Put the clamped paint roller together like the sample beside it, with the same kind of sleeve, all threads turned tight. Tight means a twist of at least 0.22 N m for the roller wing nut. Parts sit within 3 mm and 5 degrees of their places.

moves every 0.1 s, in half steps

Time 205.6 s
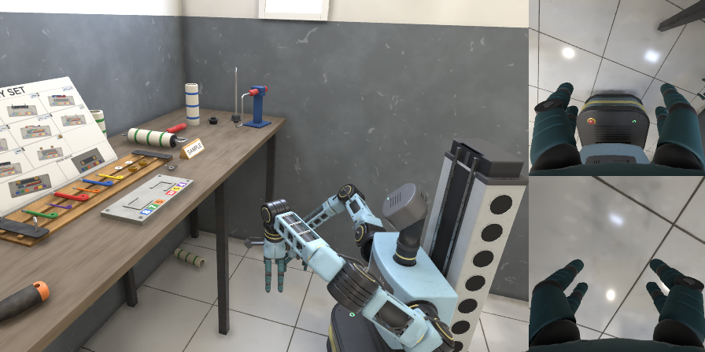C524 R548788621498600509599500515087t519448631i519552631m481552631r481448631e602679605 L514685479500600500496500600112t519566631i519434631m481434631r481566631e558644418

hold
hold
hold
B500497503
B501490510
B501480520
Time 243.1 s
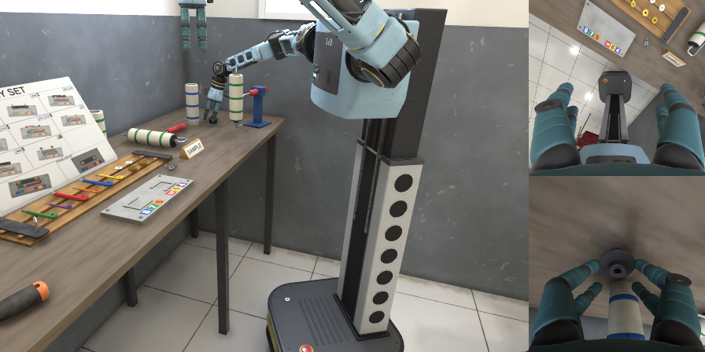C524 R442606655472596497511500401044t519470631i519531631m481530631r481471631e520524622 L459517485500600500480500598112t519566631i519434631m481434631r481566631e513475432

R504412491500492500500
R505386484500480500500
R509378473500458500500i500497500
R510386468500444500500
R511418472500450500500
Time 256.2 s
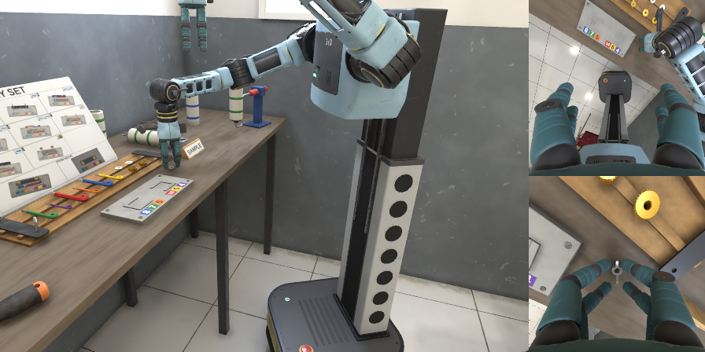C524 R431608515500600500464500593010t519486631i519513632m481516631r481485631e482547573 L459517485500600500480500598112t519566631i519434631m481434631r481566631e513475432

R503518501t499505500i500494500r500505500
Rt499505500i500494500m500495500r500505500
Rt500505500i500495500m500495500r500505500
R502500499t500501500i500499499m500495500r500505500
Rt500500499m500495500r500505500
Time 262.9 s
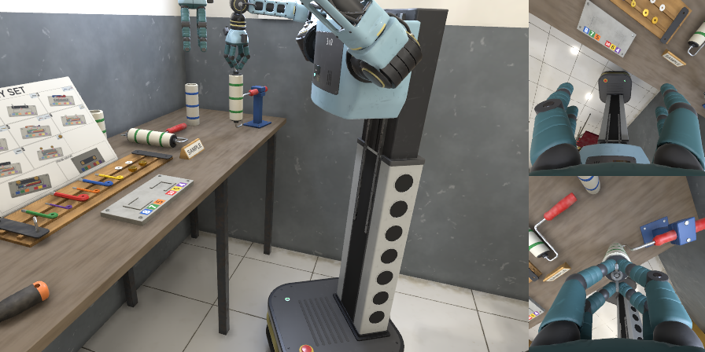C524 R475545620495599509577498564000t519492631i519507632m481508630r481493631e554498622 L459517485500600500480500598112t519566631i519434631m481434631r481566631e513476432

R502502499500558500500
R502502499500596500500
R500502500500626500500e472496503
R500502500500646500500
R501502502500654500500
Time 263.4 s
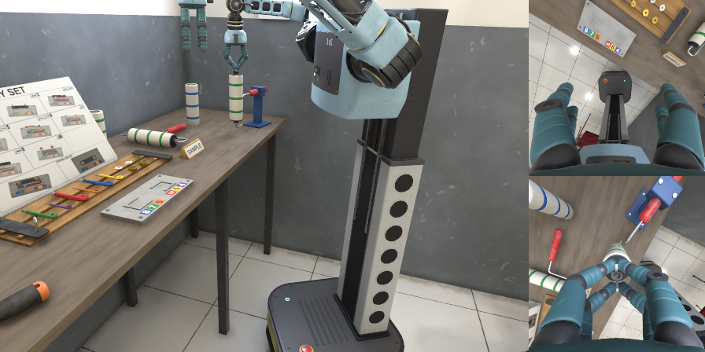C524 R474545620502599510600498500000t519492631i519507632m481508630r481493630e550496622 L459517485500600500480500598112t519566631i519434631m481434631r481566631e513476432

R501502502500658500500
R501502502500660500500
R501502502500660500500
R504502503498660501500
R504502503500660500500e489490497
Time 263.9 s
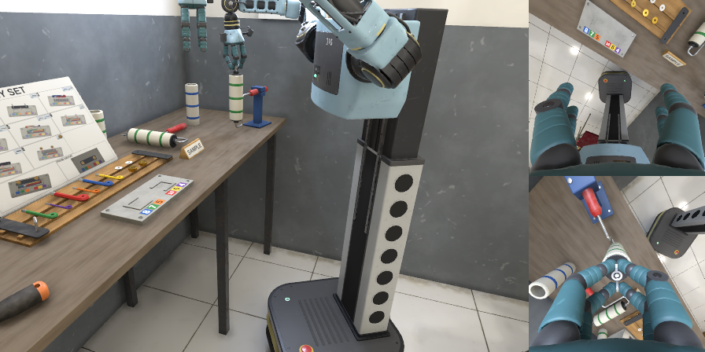C524 R474545620509599505559498420000t518492631i519507632m481508630r481493630e546494621 L459517485500600500480500598112t519566631i519434631m481434631r481566631e513476432

R504502503500660500500
R504502503499660498500
R505502502498660501500
R505502502498660501500
R505502502500654500500
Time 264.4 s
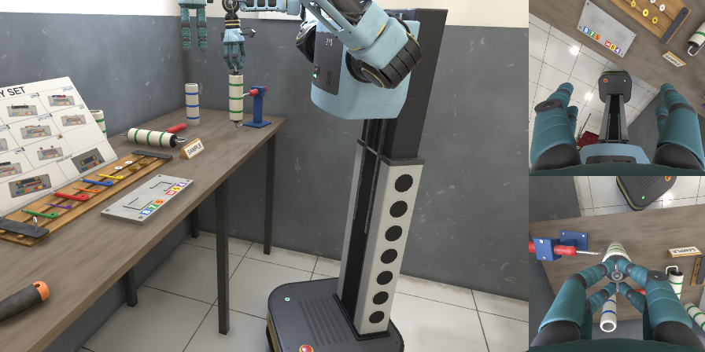C524 R474545620508599493451498413000t518493631i519507632m481508630r481494630e547490620 L459517485500600500480500598112t519566631i519434631m481434631r481566631e513476432

R504502500500614500500
R504500500500568500500
Rt500512495r500518490e503500501
R504502500500512500500
hold
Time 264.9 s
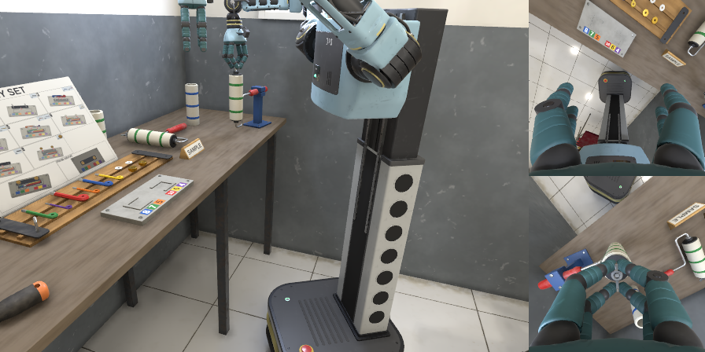C524 R474545620505599491421498439000t518492631i519507632m481508630r481494630e548487618 L459517485500600500480500598112t519566631i519434631m481434631r481566631e513475432

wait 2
R504498498t500509496i500484492m500486493r500513493
R504494498t500503499i500494498m500495498r500505498
R501480497505500502500t500499500i500501500m500501500r500499500
R497468495512500505500t500497500i500503500m500503500r500497500
R486458489515500508500t500495500i500505500m500505500r500495500
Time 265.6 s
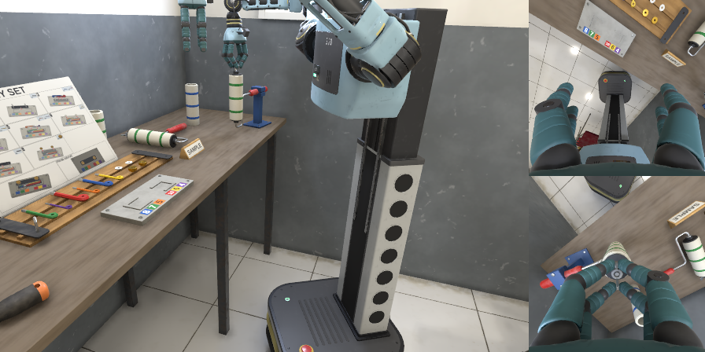C524 R474543620504600493421499439002t518490632i519509632m481510631r481492631e549487618 L459517485500600500480500598112t519566631i519434631m481434631r481566631e513475432

R476458483516500510500t500492500i500509499m500508500r500492500
R478470484i500507499m500505500r500493500
Rt500497499
Rr500498500
R501496497501500502500t500501500
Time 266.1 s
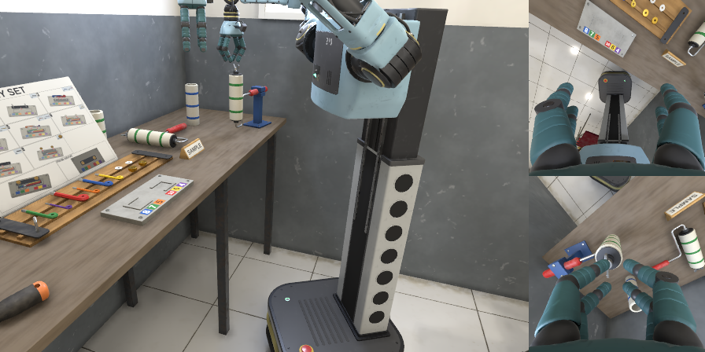C524 R471538618500600500421500439016t519483631i519516631m481516631r481484631e547485617 L459517485500600500480500598112t519566631i519434631m481434631r481566631e513475432

hold
hold
Ri500499500
R502500499t500507501i500497502m500499503r500501502
Rt500524499i500497506m500502506r500498506
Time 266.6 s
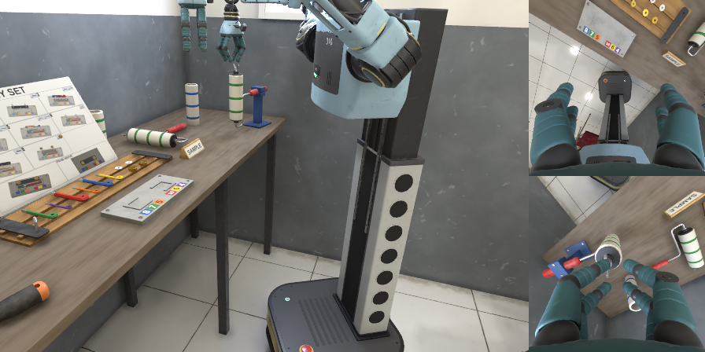C524 R470538618500600500421500439014t519485632i519516631m481516631r481484631e548485617 L459517485500600500480500598112t519566631i519434631m481434631r481566631e513475432

Rt500541492i500496508m500500508r500500508
Rt500543486i500499507m500494506r500506506
Rt500531486i500495503
Rt500524485i500491500m500494501r500506501
Rt500514490m500496500r500505500
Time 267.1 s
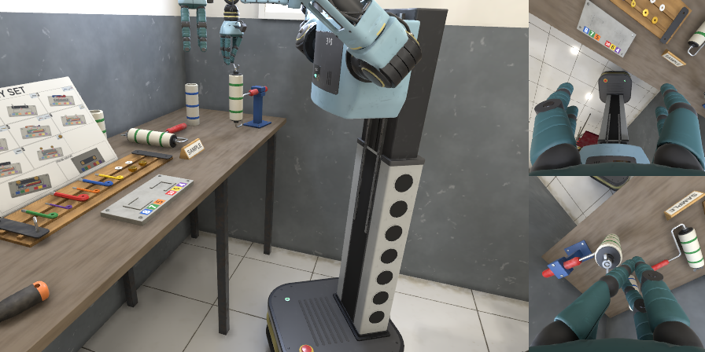C524 R470538618500600500421500439000t518519629i519529641m481512639r481488639e547485617 L459517485500600500480500598112t519566631i519434631m481434631r481566631e513475432

Rt498507494i500483497m500498498r500502499
Rt493499497i500480490m500499491r500502492
Rt487488501i500484476m500501477r500499478
Rt485481502i500488471m500500470r500497470
Rt491489501i500493474m500504474r500495474
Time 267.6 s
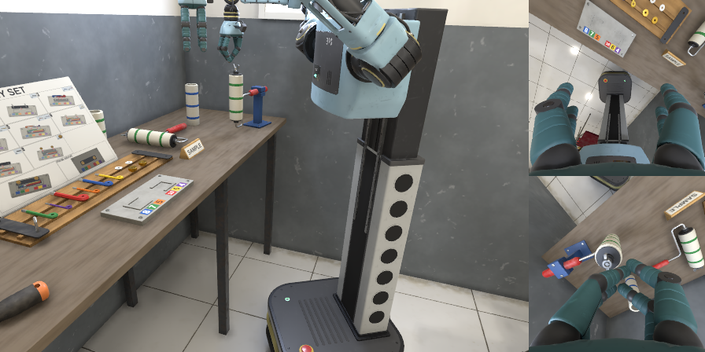C524 R470538618500600500421500439000t507508630i519517626m481508622r481492623e547485617 L459517485500600500480500598112t519566631i519434631m481434631r481566631e513475432

Rt495491501i500498481
Rt497498500i500501493
Rt498497501i500501497m500502497r500499497
R503500496t499499500i500499496r500500498
R503512489t499500500
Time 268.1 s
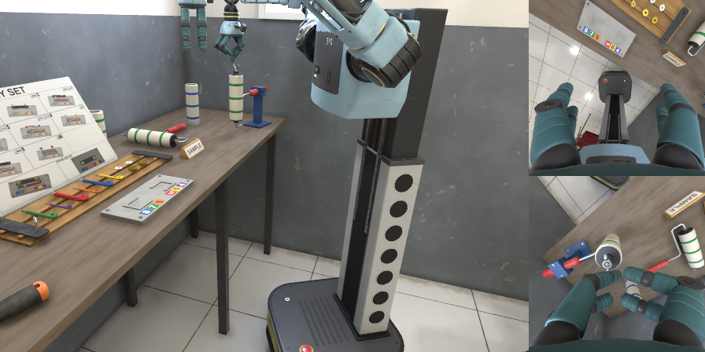C524 R470538618500600500421500439000t502499632i519514608m481512606r481488606e547485617 L459517485500600500480500598112t519566631i519434631m481434631r481566631e513475432

R504524482r500500499
R500532487i500499499
R495532498i500499499
R487526518t500501500
R487518536
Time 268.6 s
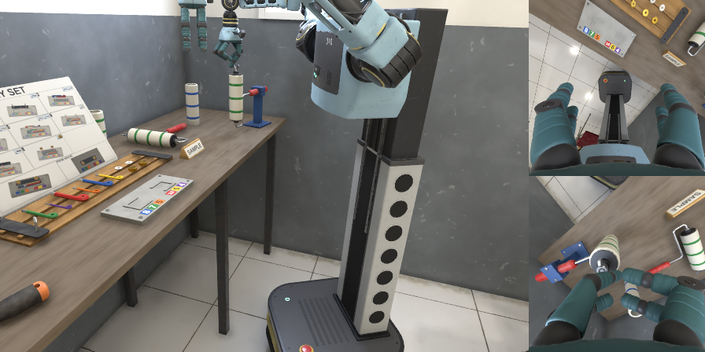C524 R469543617500600500421500439000t502500632i519513605m481513606r481488605e546486618 L459517485500600500480500598112t519566631i519434631m481434631r481566631e513475432

R500510545
R519504546
R540500534
R554500522
R556500500t499497501
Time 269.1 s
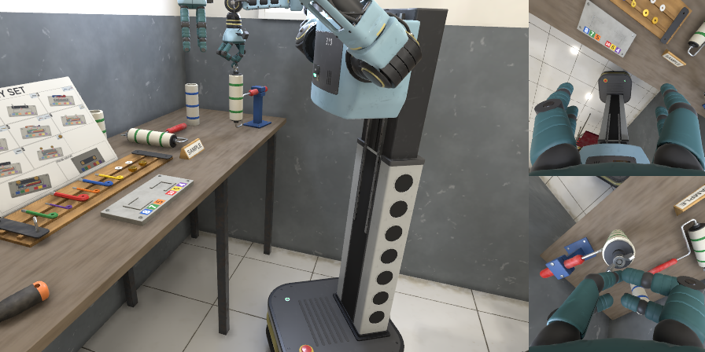C524 R473545625500600500421500439000t502504631i519513605m481513606r481488605e549486617 L459517485500600500480500598112t519566631i519434631m481434631r481566631e513475432

R555500481t499496502
R540500459t499496502
R521498444t499496502e517498494
R497498441t500497501
R476498449t500498501
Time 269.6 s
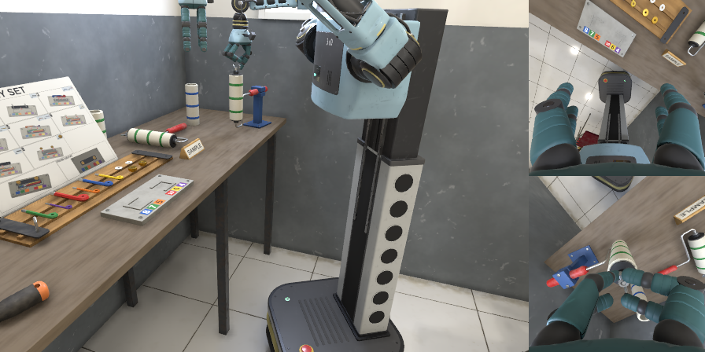C524 R479545619500600500421500439000t501497634i519513605m481513606r481488605e555484615 L459517485500600500480500598112t519566631i519434631m481434631r481566631e513476432

R460500466t500499500
R450500485
R450500508t500503499
R455500527t500505498
R472500546t499506498
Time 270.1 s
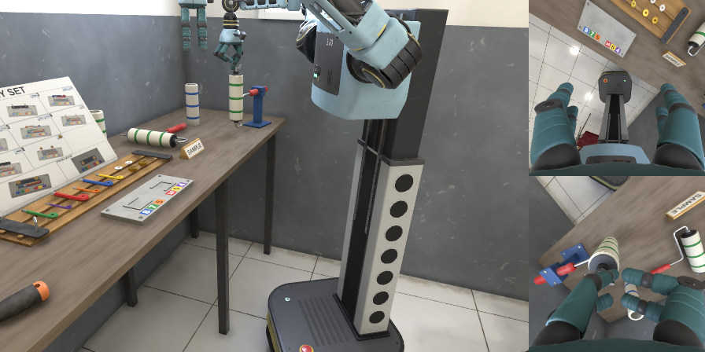C524 R469545617500600500421500439000t502497634i519513605m481513606r481488605e547486617 L459517485500600500480500598112t519566631i519434631m481434631r481566631e513476432

R492500556t499505497
R517500552t499505497
R539498541
R552500523
R558500504
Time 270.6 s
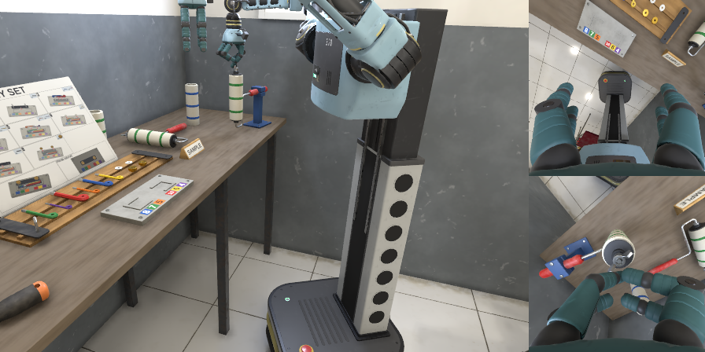C524 R472545625500600500421499439000t502506629i519513605m481513606r481488605e549486617 L459517485500600500480500598112t519566631i519434631m481434631r481566631e513476432

R554500482
R544500462t499495502
R525500447t499495502
R503500440t499495502e498500501
R480498447t499496501
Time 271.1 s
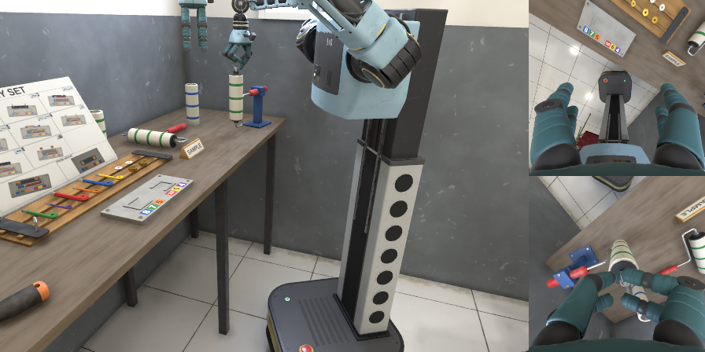C524 R478545618500600500421500439000t501498633i519513605m481513606r481488605e555483615 L459517485500600500480500598112t519566631i519434631m481434631r481566631e513476432

R459498460
R451500483t500501499
R447500502
R456500524t500503499
R467500541t499506498
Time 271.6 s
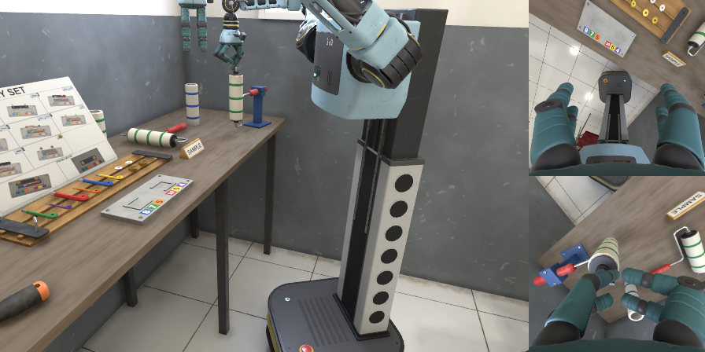C524 R469545616500600500421500439000t502497633i519513605m481513606r481488605e547485617 L459517485500600500480500598112t519566631i519434631m481434631r481566631e513476432

R491500552t499502499
R512500554t499503499
R536500544
R551500530t499500500
R557500507
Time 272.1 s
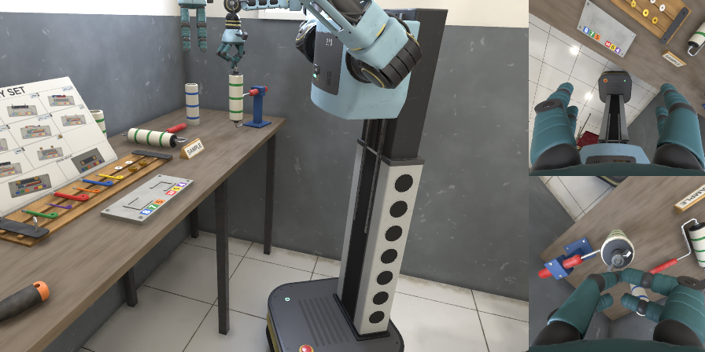C524 R472545625500600500421500439000t501505630i519513605m481513606r481488605e548486617 L459517485500600500480500598112t519566631i519434631m481434631r481566631e513476432

R555502485
R544500464t499496501
R530500449t499495501
R507498443t499496501e500500500
R483498446t499497501
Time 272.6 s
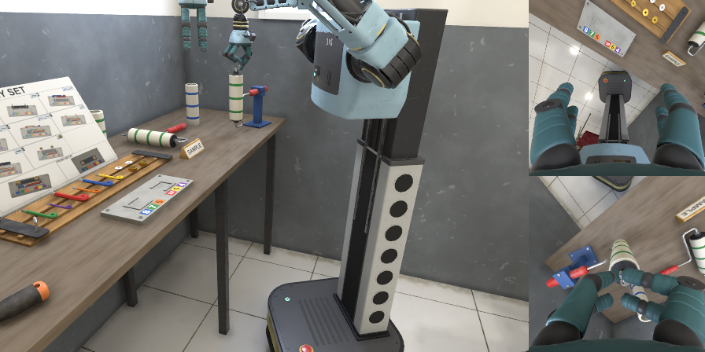C524 R479546618500600500421500439000t501498633i519513605m481513606r481488605e555483615 L459517485500600500480500598112t519566631i519434631m481434631r481566631e513476432

R463500458t499500500
R452500475
R448500500
R452500520t499504498
R466498540t500505498
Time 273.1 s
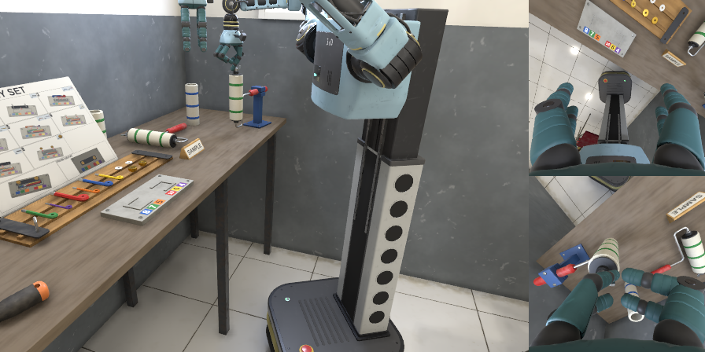C524 R470546616500600500421500439000t501498633i519513605m481513606r481488605e547485617 L459517485500600500480500598112t519566631i519434631m481434631r481566631e513476432

R486498552t499505498
R511498553t500504498
R533500546
R548500532t500499500
R556502512
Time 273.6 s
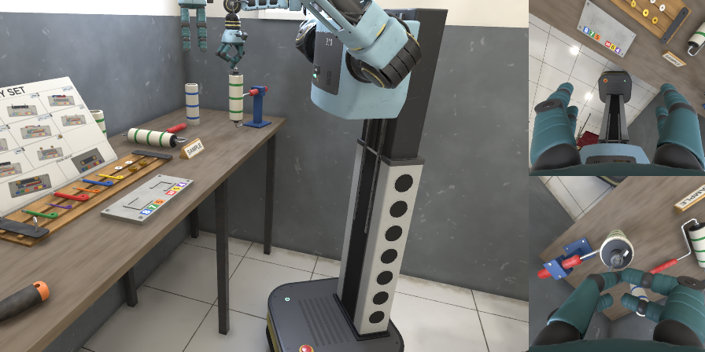C524 R472546625500600500421500439000t502506630i519513605m481513606r481488605e548486617 L459517485500600500480500598112t519566631i519434631m481434631r481566631e513476432

R554502488
R547500469t499495502
R531496455t499494502
R513494451t499495502
R502494461t499496501
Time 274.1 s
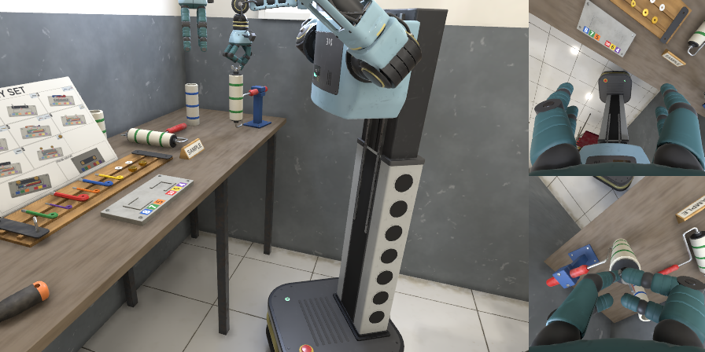C524 R479546620500600500421500439000t501498633i519513605m481513606r481488605e555483615 L459517485500600500480500598112t519566631i519434631m481434631r481566631e513476432

hold
R498498487t500501499
Rt500503499
hold
hold
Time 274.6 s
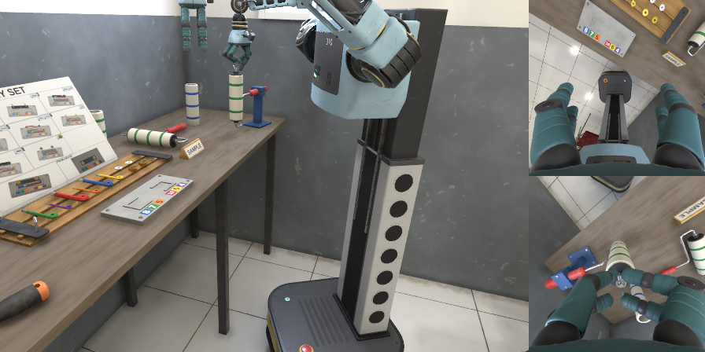C524 R478546618500600500421500439001t501495634i519513605m481513606r481488605e555483615 L459517485500600500480500598112t519566631i519434631m481434631r481566631e513476432

R497498490t500505498
R491498487t500506498e488508508
R486498485t500507497
R482498487t500508497
R479498490
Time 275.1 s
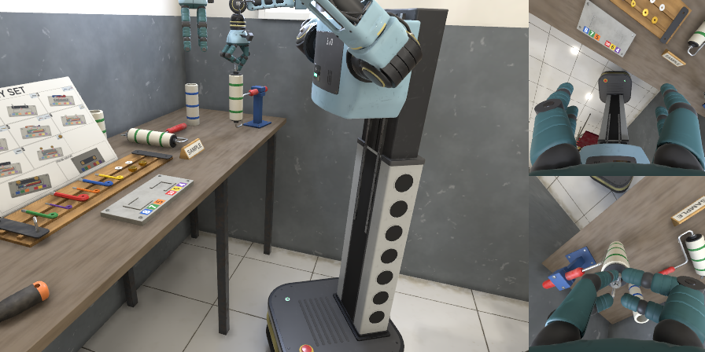C524 R476546616500600500421500439001t501495634i519513605m481513606r481488605e553483615 L459517485500600500480500598112t519566631i519434631m481434631r481566631e513476432

R478498493t500509497
R482498496t500510496
Rt500511496
Rt499512495
Rt499513495
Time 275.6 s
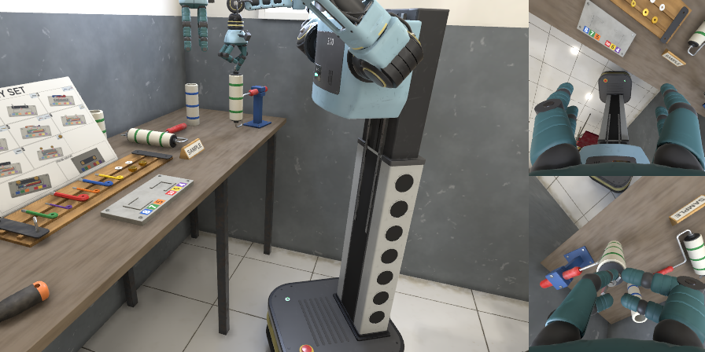C524 R475545616500600500421500439002t502495635i519513605m481513606r481488605e550484616 L460517485500600500480500598112t519566631i519434631m481434631r481566631e513476432

Rt499514494
Rt499515493
R495500498
R504498498t498516492
R512496496t498517492
R512480496t498517492
R508460494t499515492
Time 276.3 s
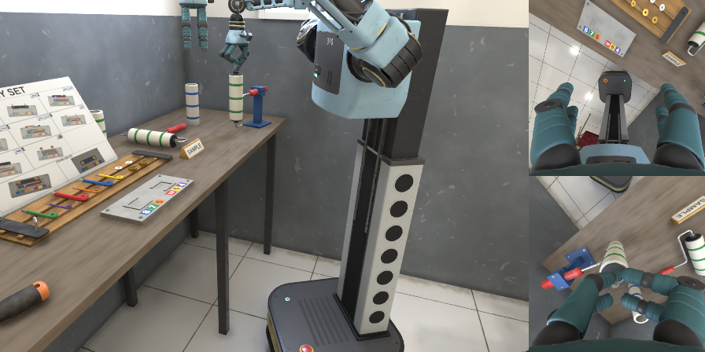C524 R476545616500600500421500439000t501501632i519513605m481513606r481488605e552483616 L459517485500600500480500598112t519566631i519434631m481434631r481566631e513476432

R505436493
R503420489t499511493
R508416480t499499500
R514420470t499490505
R519432463t499488506
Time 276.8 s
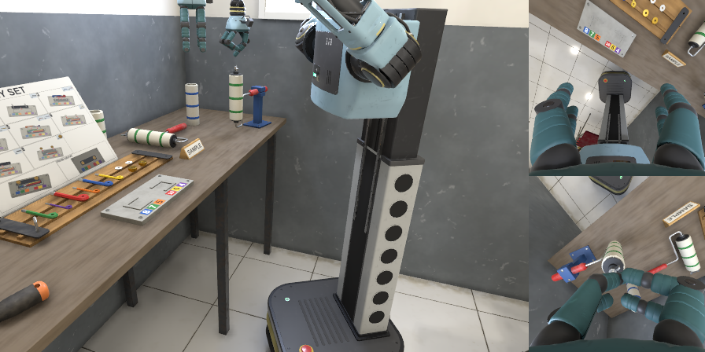C524 R477532613500600500421500439000t502509628i519513605m481513606r481488605e554480613 L459517485500600500480500598112t519566631i519434631m481434631r481566631e513475432

R519448459e507492492
R513468469t500496502
hold
Rt500499500
hold
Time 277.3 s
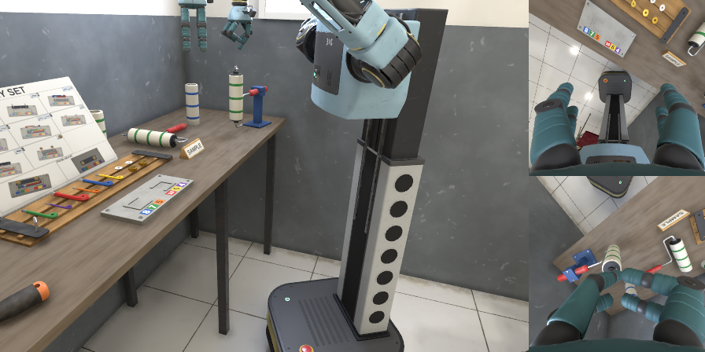C524 R479526608500600500421500439000t501501632i519513605m481513606r481488605e555479612 L459517485500600500480500598112t519566631i519434631m481434631r481566631e513476432

R504498498
hold
hold
hold
Rt501496501i500501503m500502503r500498503
Rt505480505i500512515m500512515r500488515
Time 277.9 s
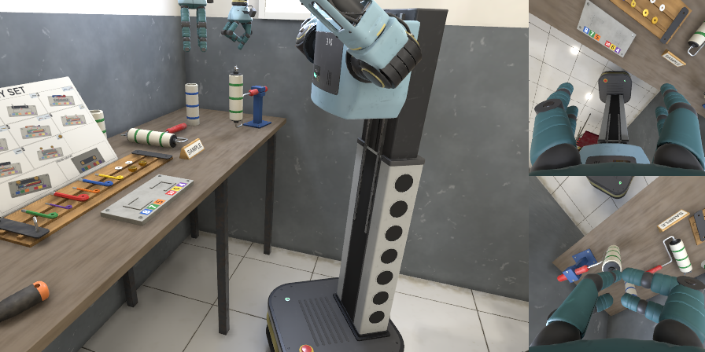C524 R479526608500600500421500439000t502499633i519514607m481513607r481487607e555479612 L459517485500600500480500598112t519566631i519434631m481434631r481566631e513476432

Rt511458506i500532526m500532525r500468525
Rt514445500i500544523m500544523r500456523
Rt512457496i500539513m500539513r500460513
Rt507470493r500475504
Rt504486495i500515499m500515499r500485499
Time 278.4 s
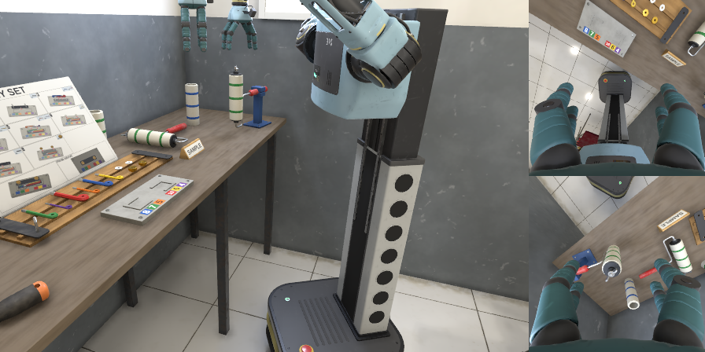C524 R479526608500600500421500439105t517438633i519560632m481560632r481440632e555479612 L459517485500600500480500598112t519566631i519434631m481434631r481566631e513476432

hold
hold
hold
hold
hold
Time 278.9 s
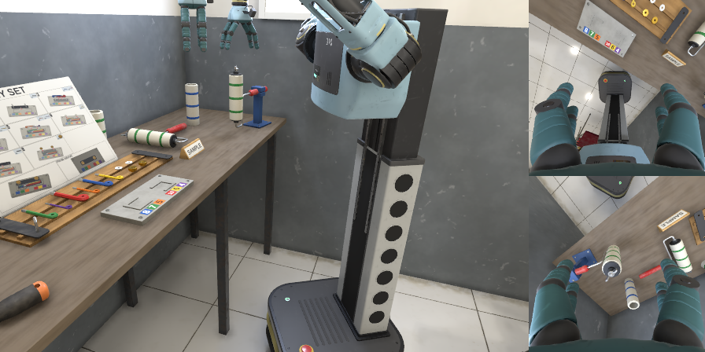C524 R479526608500600500421500439111t519434631i519566631m481566631r481435631e555479612 L459517485500600500480500598112t519566631i519434631m481434631r481566631e513476432

hold
hold
hold
hold
hold
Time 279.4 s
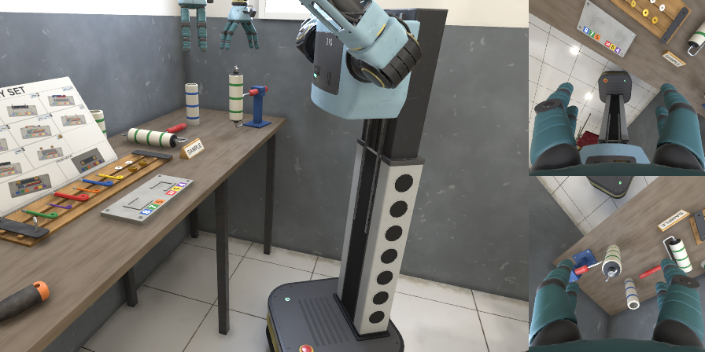C524 R479526608500600500421500439111t519434631i519566631m481566631r481435631e555479612 L459517485500600500480500598112t519566631i519434631m481434631r481566631e513476432

done
